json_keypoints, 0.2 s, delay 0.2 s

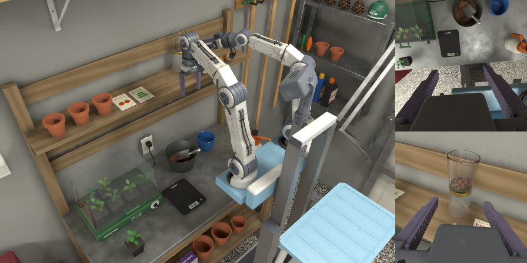R 786 -3 776, 87 31 -37, 34 -94 0, 80. L 635 185 667, 0 0 -100, 0 -100 0, 80. Camera -365 992 1521, 58 -49 -65, -65 -76 0
{"right": {"points": [681.1, -40.9, 820.3, 769.0, 43.9, 775.6, 802.9, -50.2, 775.8]}, "left": {"points": [635.2, 185.1, 786.8, 635.2, 135.1, 666.8, 635.2, 235.1, 666.8]}}

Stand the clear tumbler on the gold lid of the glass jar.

{"done": true}
